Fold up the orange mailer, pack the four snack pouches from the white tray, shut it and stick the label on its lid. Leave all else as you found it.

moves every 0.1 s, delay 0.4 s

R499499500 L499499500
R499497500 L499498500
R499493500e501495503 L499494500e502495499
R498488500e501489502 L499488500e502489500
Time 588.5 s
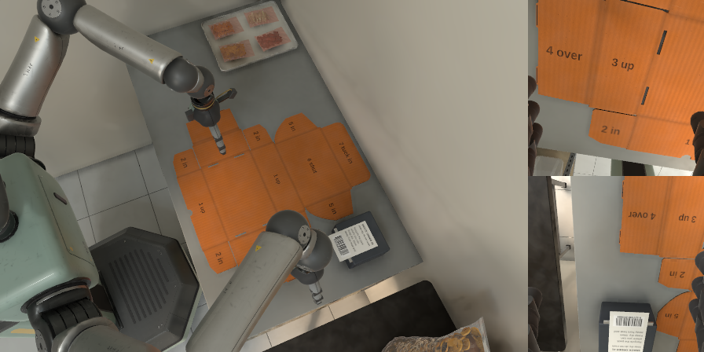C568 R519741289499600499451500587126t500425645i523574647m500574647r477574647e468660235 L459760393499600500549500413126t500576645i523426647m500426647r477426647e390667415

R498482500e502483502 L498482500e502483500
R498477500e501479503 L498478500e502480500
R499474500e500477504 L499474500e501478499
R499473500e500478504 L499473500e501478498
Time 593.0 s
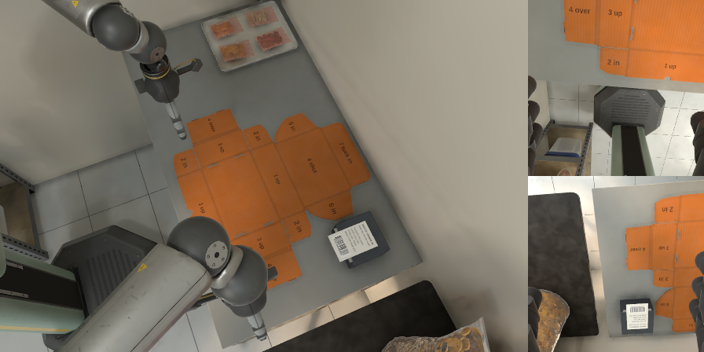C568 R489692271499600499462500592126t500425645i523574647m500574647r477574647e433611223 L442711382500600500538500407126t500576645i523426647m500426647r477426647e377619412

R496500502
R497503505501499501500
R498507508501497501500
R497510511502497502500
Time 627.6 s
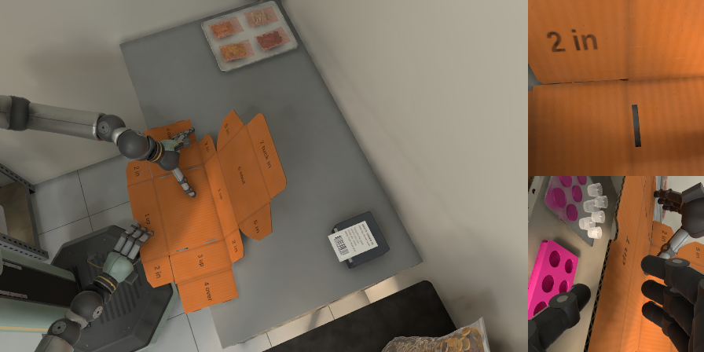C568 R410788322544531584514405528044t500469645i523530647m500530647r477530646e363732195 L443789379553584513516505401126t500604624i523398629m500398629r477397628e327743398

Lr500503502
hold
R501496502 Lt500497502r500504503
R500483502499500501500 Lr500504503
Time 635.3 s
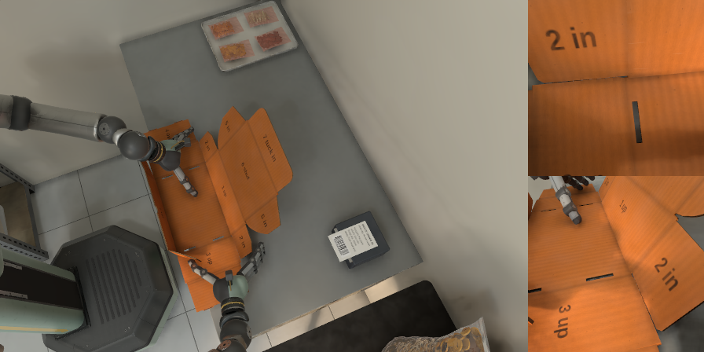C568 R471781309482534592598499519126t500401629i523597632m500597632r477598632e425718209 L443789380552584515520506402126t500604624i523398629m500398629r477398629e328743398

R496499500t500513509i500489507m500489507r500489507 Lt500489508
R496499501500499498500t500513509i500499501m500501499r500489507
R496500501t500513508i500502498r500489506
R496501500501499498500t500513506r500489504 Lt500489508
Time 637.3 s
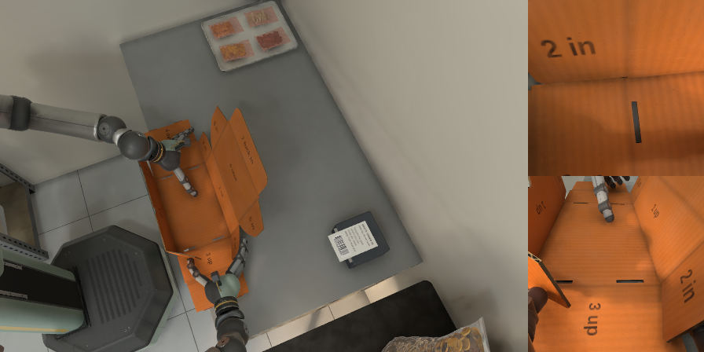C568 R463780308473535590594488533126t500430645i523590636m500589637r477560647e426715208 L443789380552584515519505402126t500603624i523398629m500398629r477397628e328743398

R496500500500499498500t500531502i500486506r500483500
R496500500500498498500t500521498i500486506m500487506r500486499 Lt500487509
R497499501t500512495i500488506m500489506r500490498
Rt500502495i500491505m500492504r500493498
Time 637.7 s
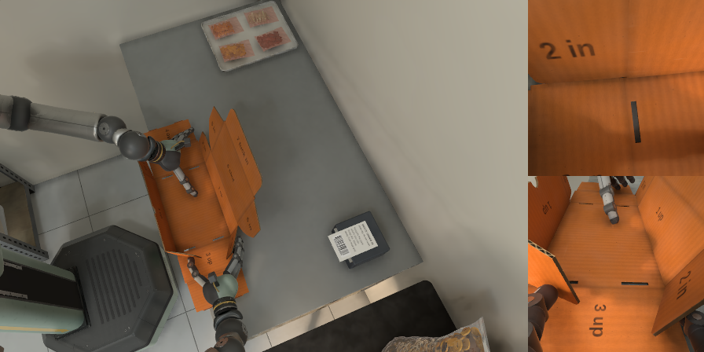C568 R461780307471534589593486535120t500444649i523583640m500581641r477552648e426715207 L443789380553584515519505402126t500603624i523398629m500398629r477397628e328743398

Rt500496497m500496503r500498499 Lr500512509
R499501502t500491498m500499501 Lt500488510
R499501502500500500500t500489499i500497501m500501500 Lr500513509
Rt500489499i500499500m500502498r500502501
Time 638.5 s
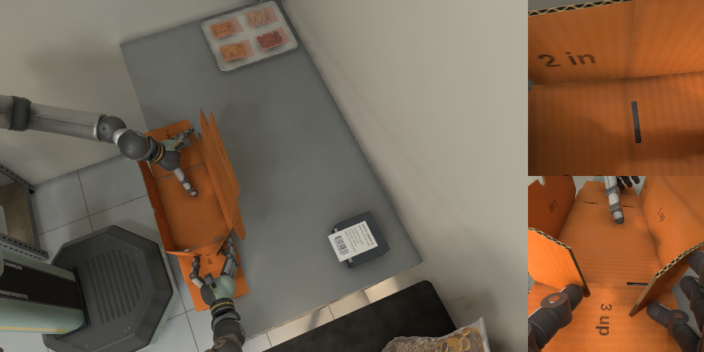C568 R460780307471534589592483536086t500460646i523568648m500564649r477534646e425714206 L443789380552584515519505402126t500603625i523398629m500398629r477397628e328743398

Ri500497501
R499500502
R497500502500499499500 Lt500486510
R496499502500498498500
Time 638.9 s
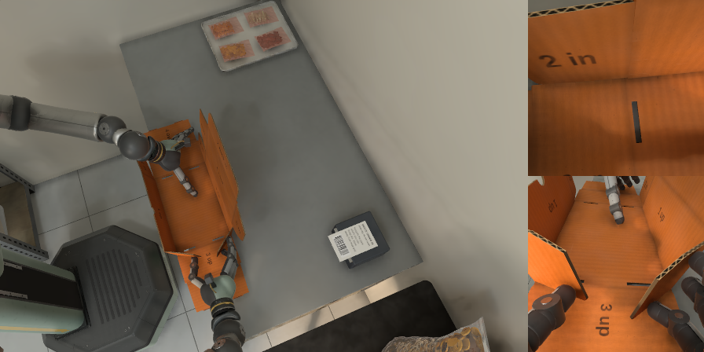C568 R460780307471534589592483536092t500455645i523568647m500565647r477535646e425714206 L443789380552584515519505402126t500603625i523398629m500398629r477397628e328743398

R495499502501498498500
R495499505 Lt500486510r500513509
R495500508500498499500r500505500
R495499514t500501500i500497501m500499500r500510500
R494500520500498499500t500502500i500497501
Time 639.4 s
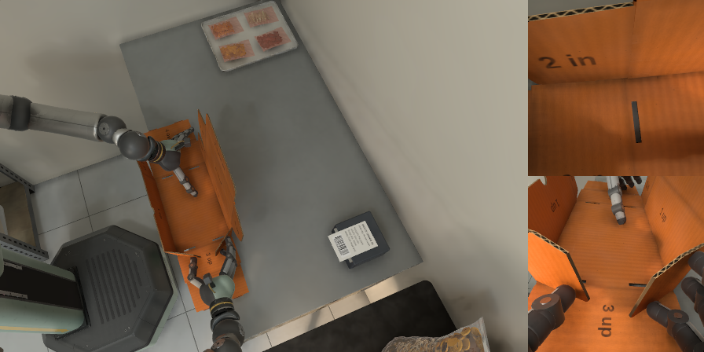C568 R459780307470535589591482537092t500455645i523568647m500565647r477534646e425714206 L443789380552584515519505402126t500603624i523398629m500398629r477397628e328743398

R492500524500497500500t500499500m500499500r500508500
R493500525t500492501i500495501m500498500r500511501 Lt500486510
R494501522t500484500i500495499m500498499r500516500
R495501516t500483500i500496499m500498499r500515500
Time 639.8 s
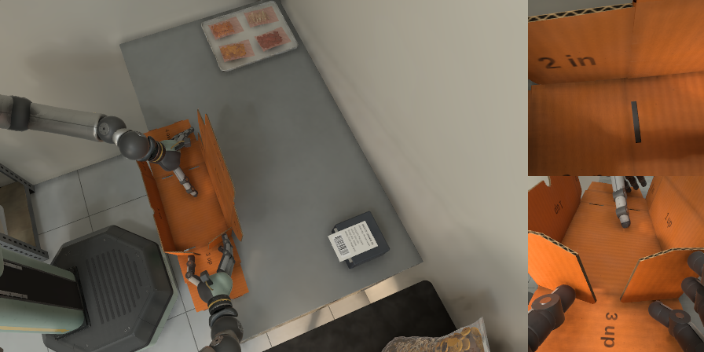C568 R457779309469534589590481539092t500455645i523568647m500565647r477538646e425715206 L443789380552584515519505402126t500603624i523398629m500398629r477397628e328743398

R495501513t500484499m500498499
R496501512t500487499r500506500
R495500513t500489498r500504499e503501504
R495500513r500504499 Lt500485510
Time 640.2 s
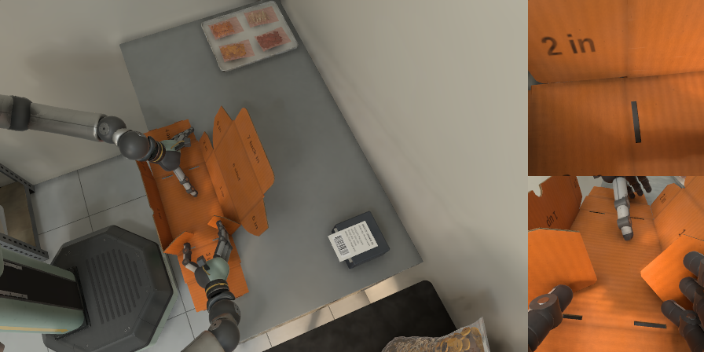C568 R454779318467534588589480541094t500451646i523563648m500562647r477551647e426718211 L443789380552584515519505402126t500603624i523398629m500398629r477397628e328743398

R496500512499500501500m500501500
R496501512t500498499
R497500510
Rt500501500r500501500
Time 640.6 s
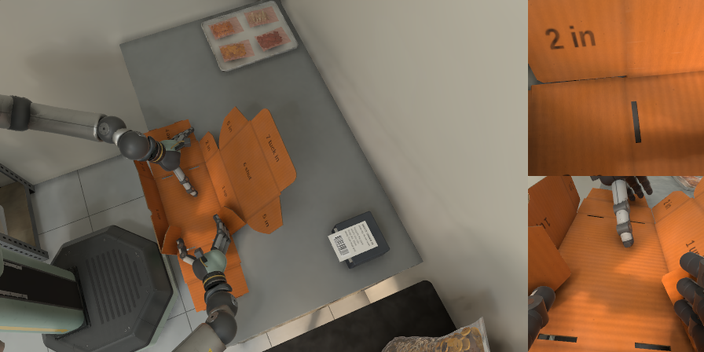C568 R452779323467534588589481541107t500435645i523561647m500560646r477560647e427719213 L443789380552584515519505402126t500603624i523398629m500398629r477397628e328743398

Rt500502500 Lt500486511
Rt500503500 Lr500514510
Rt500503501r500500501
Ri500499500m500499500r500499501 Lt500485511
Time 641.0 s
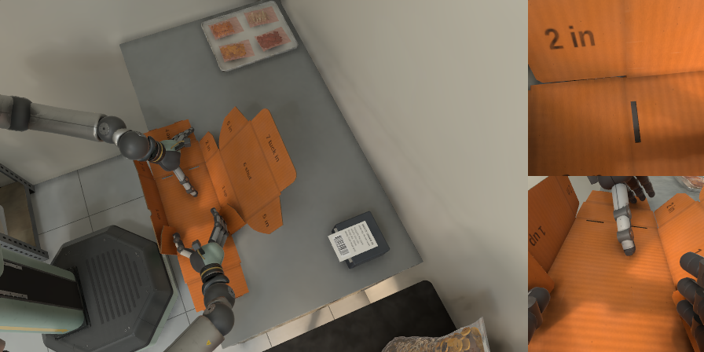C568 R450779327466535588589482542111t500432644i523561647m500561646r477562646e427720215 L443789380553584515519505402126t500603625i523398629m500398629r477397628e328743398

R502501495t500505501i500496500m500495500r500495500
R506500485t500506501i500495500m500494500
R508500478i500495500m500494500
R509500476t500503500i500496500r500496500
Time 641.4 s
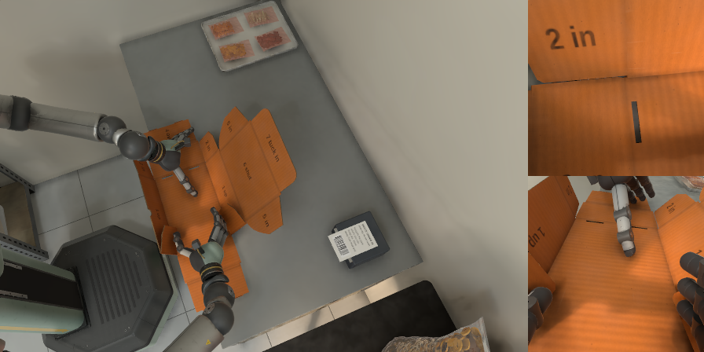C568 R450779327466535588589482542108t500435644i523561647m500561646r477562646e427720215 L443789380552584515519505402126t500603624i523398629m500398629r477397628e328743398

R510499476500500501500t500502500
R510497474
R510489477501501503500t500499500
R509477483503501505500t500513501i500492501m500492501r500492501 Lr500515510
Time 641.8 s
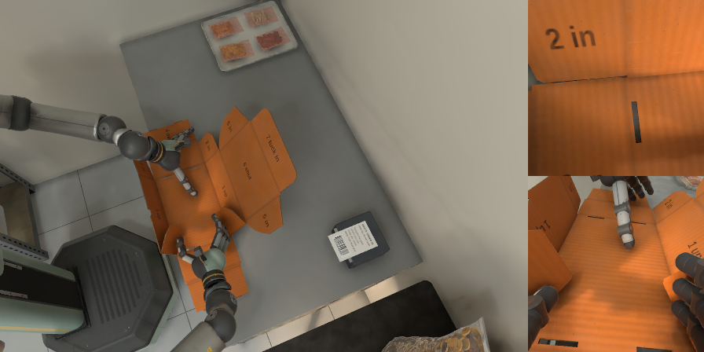C568 R452779322466535588589482542098t500441645i523557646m500556646r477557647e427718212 L443789380552584515519505402126t500603624i523398629m500398629r477397628e328743398

R508466492506501506500t500501500i500499500m500499500r500499500 Lt500484511
R507460499508501507500t500505500i500498500m500498500r500498500
R505463510511500505500t500497499i500503500m500503500r500503500
R504470523514499501500r500503500
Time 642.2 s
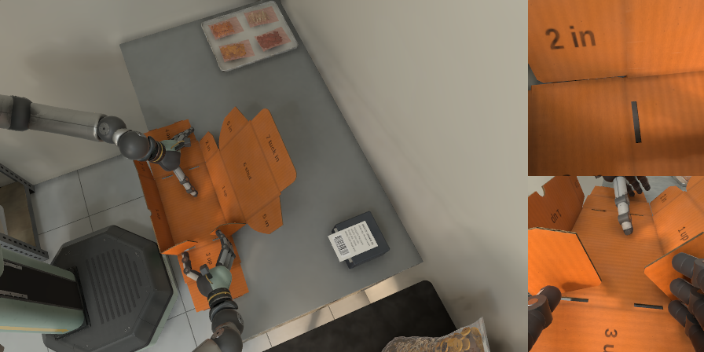C568 R457777311466533588590483541095t500442645i523555646m500554646r477554647e427714208 L443789380552584515519505402126t500603625i523398629m500398629r477397628e328743398

R503482523511499499500i500502500
R502493512506500499500
R501499503m500501500
R500500501500500500500
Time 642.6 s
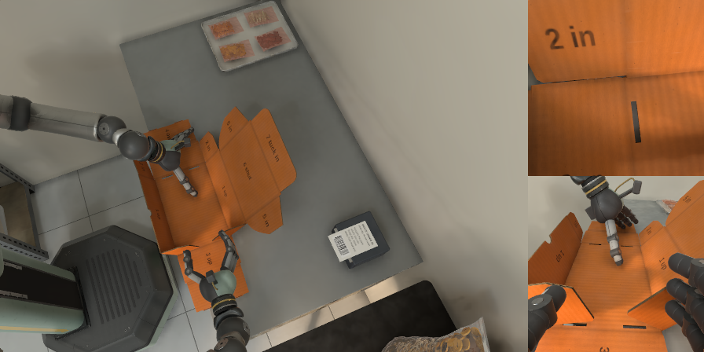C568 R460761310465520591592487538088t500446646i523552647m500552647r477552647e426712205 L443789380553584515519505402126t500603624i523398629m500398629r477397628e328743398

hold
hold
hold
hold
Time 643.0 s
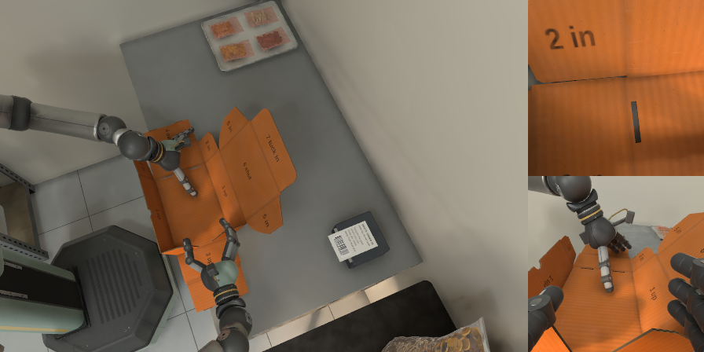C568 R460757315465510593591482537091t500444645i523554647m500553647r477554647e427714208 L443789380552584515519505402126t500603624i523398629m500398629r477397628e328743398

R499501502 Lt500484512
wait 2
R502501504t500501500 Lr500515510
R511504516499504504500t500504500i500497500m500497500r500497500
R519508527498506507500t500508500i500493500m500493500r500494500
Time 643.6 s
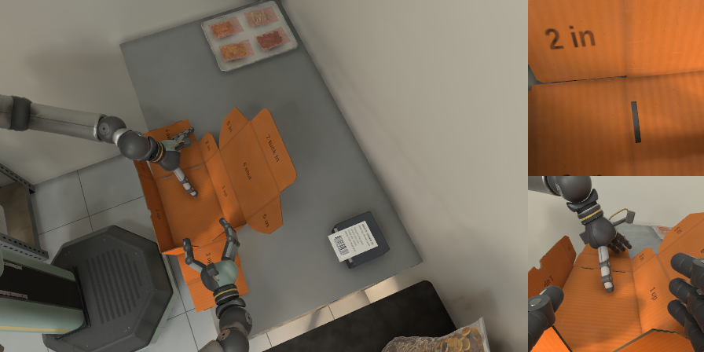C568 R460757315464511593591482537091t500445645i523554647m500554647r477554647e427714208 L443789380552584515519505402126t500603624i523398629m500398629r477397628e328743398

R510513520496503510500t500511500i500490500m500490500r500490500
R495513505496499510500t500501500i500499500m500499500r500499500 Lt500483512
R486510495497498508500t500512500i500494500m500495500r500494500
R482505493497498507500t500496500i500498500m500499500r500499500
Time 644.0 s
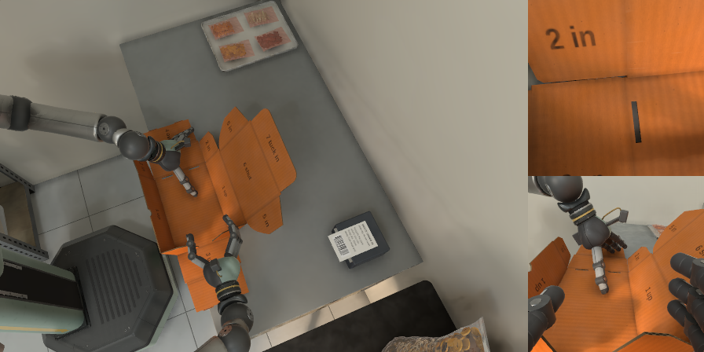C568 R463758320467510594593485534089t500446645i523553647m500553647r477553647e428716210 L443789380552584515519505402126t500603624i523398629m500398629r477398628e328743398

R480502493497499507500t500501500i500496500m500496500r500501500
R479504494497500507500t500500499i500497500m500497500r500502500
R480507494498501506500t500503500m500497500e486503485
R482510494t500510500i500495500m500495500r500494500
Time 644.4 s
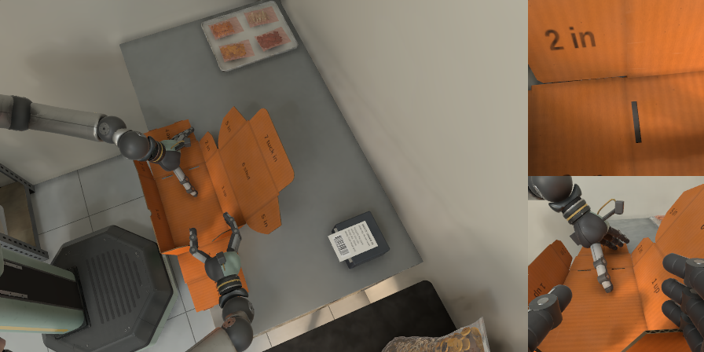C568 R461762321465510593594499535075t500454645i523546647m500547647r477548647e429718216 L443789380552584515519505402126t500603624i523398629m500398629r477398628e328743398

R486512495500500499500t500524497i500487499m500487499r500485499
R491513497502499494500t500533493i500482498m500482498r500481498
R495512498504498489500t500495500i500503500m500503500r500501500
R496512498504498487500t500491501i500503500m500503500r500499500
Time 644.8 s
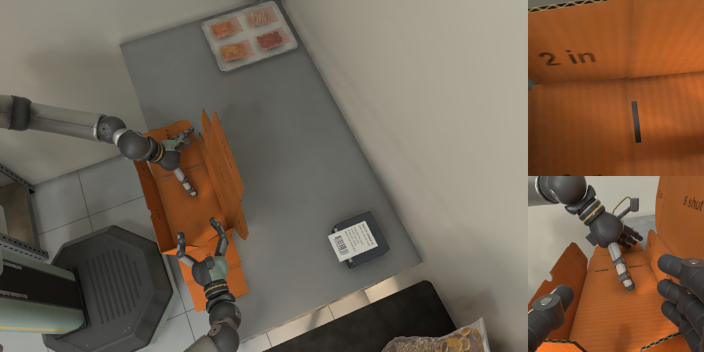C568 R453762318465510593594506535071t500454645i523543647m500543647r477547647e423719209 L443789380553584515519505402126t500603625i523398629m500398629r477398628e328743398

R497509499502499492500t500482503i500509501m500508501r500504501
R497510499500499497500t500490502i500498500m500497500r500496500
R497511500t500486501i500500501m500499500r500499500 Lt500482512
R497512501500500499500t500487501i500498500m500498500r500497500
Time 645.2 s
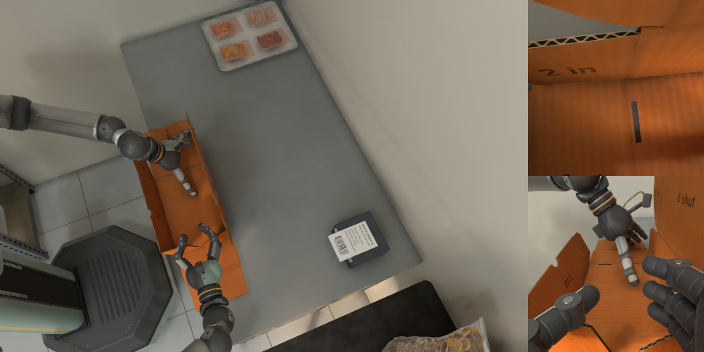C568 R449765317465510593593491536042t500474643i523533646m500533646r477537646e421719207 L443789380553584515519505402126t500603624i523398629m500398629r477398628e328743398

R497512501501500498500t500487501i500499500r500498500
R497512501501501497500i500497500m500498500r500495500
R496513501501501497500
R496513500501500497500t500494501r500497500
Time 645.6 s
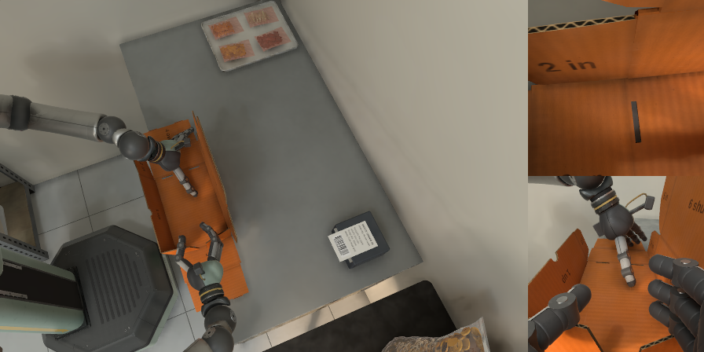C568 R450765317464511593592487537049t500469644i523536647m500536647r477537647e422718207 L443789380553584515519505402126t500603624i523398629m500398629r477398628e328743398

R496514500t500499501r500499500 Lr500515511
R496514501501500497500t500506499i500496499m500496499r500497499
R496514501502501497500t500512497i500492499m500492499r500492499
R497513501502501497500t500512496i500489498m500489498r500490498 Lt500483512r500516511
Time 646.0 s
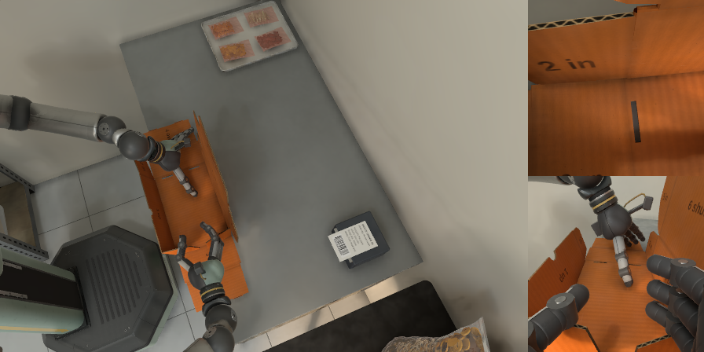C568 R451765317464511593592485537049t500467644i523534647m500534647r477533647e423718208 L443789380553584515519505402126t500603625i523398629m500398629r477398628e328743398

R497513501t500504499i500492499m500492499r500493499
R498512501501500498500t500496502m500495500r500498500 Lt500483512r500517512
R498511501501500498500t500491504i500499501m500499501r500501501
R498511501501500498500t500488504i500501501r500502501
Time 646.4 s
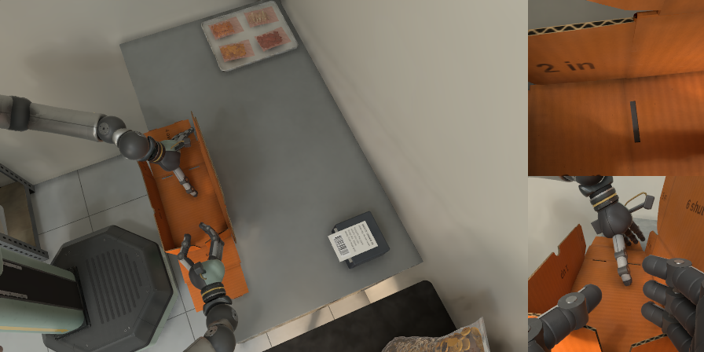C568 R451766317464511593591482537030t500482642i523529646m500530646r477527646e423718208 L443789379553584514519505402126t500602625i523398629m500398629r477397628e328743398

R498512501t500486505m500501501r500503502 Lr500517512
R497512501500500499500t500485505 Lt500483512
Rt500483505r500503502 Lr500518512
R496512500t500481504
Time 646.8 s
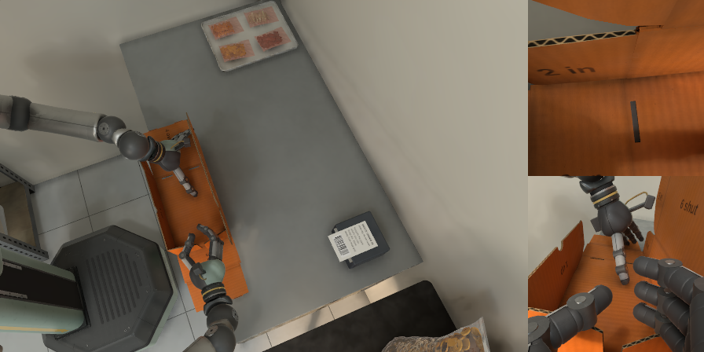C568 R451767318464511593590477537018t500488640i523523646m500524646r477522645e424719209 L443789379553584515519505402126t500602625i523398629m500398629r477397628e328743398

Rt500479504r500503500
Rt500478504
Rt500478503
Rt500477503
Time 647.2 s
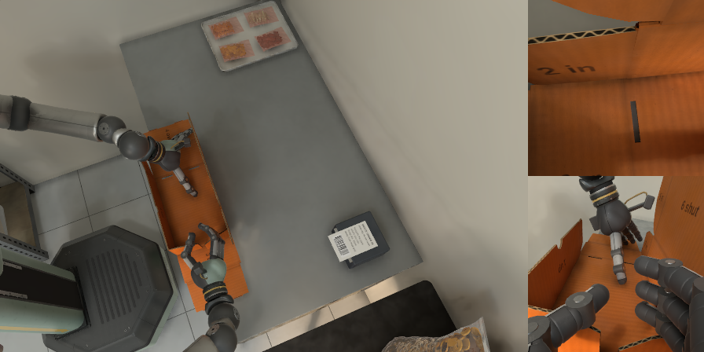C568 R452767318464511593589475537022t500485642i523524646m500525646r477524647e424718209 L443789380553584515519505402126t500602625i523398629m500398629r477397628e328743398

Rt500477502 Lr500518512
Rt500478502
Rt500478501
Rt500478501r500499500
